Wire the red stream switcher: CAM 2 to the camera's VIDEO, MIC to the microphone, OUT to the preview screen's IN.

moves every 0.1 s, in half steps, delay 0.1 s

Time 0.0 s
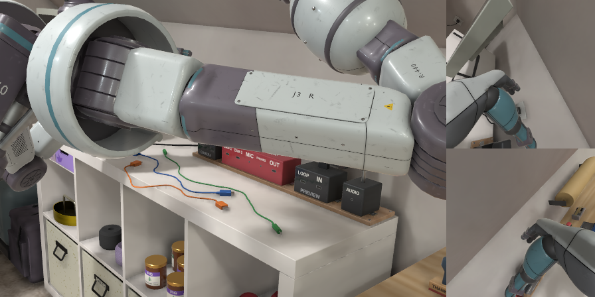C516 R562522535507554584594524476119t521486652i530630654m506630655e572542405 L466546659587518546549476417119t521513652i530370654m506370654e361619603

hold
R499500501
R496504507501498501500
R490510515501494504500
R482516522503490509500e500500503
R473522530504488513500e501498507
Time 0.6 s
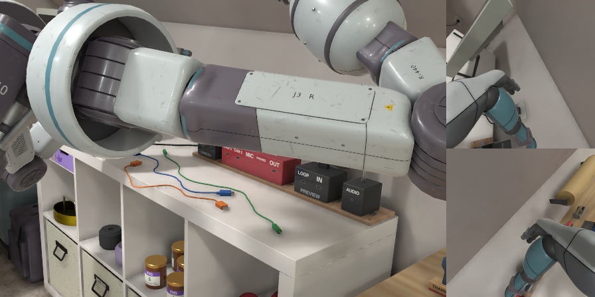C516 R561523536505554584594525478119t521486652i530630654m506630655e573542406 L466546659587518546549476417119t521513652i530370654m506370654e361619603

R463526540505486517500e505500509
R454532548506482521500e505502514
R446536553508478526500e505506512
R434542556509476530500e505508514
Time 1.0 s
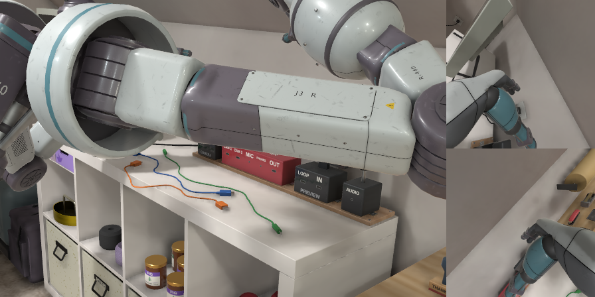C516 R555527543494551586593534487119t521486652i530630654m506630655e574542408 L466546659587518546549476417119t521513652i530370654m506370654e361619603

R424544557510476534500e507508516
R416542557510474540500e506508519
R409540555510474546500e506504519
R403538552510476551500e508508520
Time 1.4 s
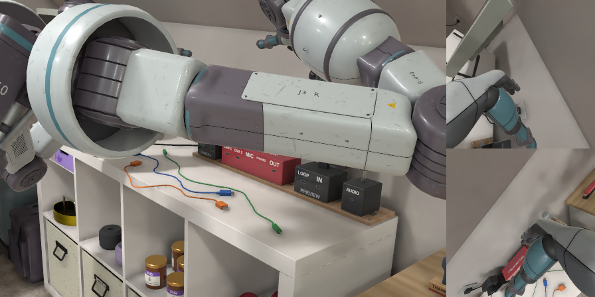C516 R538536556466540585582557506119t521486652i530630654m506630655e575544412 L466546659587518546549476417119t521513652i530370654m506370654e362619603

R401534549511478556500e506508524
R399530545509480560500e508508523
R401524540508482564500e508506526
R407518535506484568500e506508524
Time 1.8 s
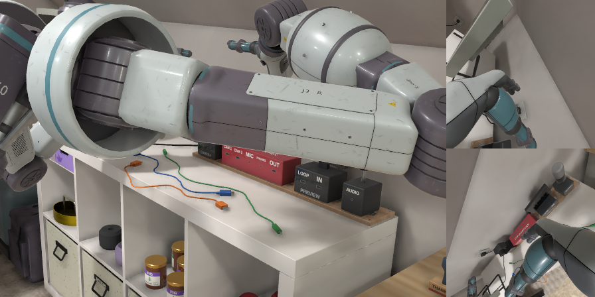C516 R517542566442516580553582522119t521486652i530630654m506630654e577545418 L466546659587518546549476417119t521513652i530370654m506370654e362619603

R415512532505488570500e506508527
R425508531502492572500e506508530
R437506529499494572500e507506529
R451506529497498573500e506506530
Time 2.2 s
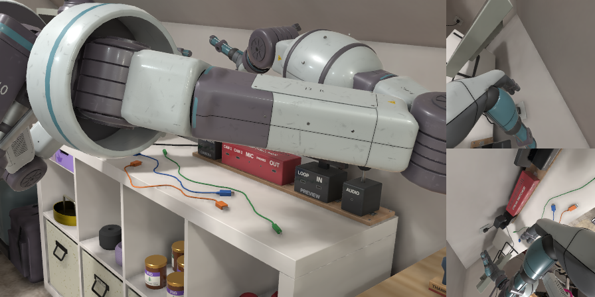C516 R499544573436483575508596528119t521486652i530630654m506630654e578547424 L466546659587518546549476417119t521513652i530370654m506370654e361619603

R465506530496504572500e506506530
R479508530492508570500e505506531
R489514529491510569500e505506528
R500520530491512566500e503504530
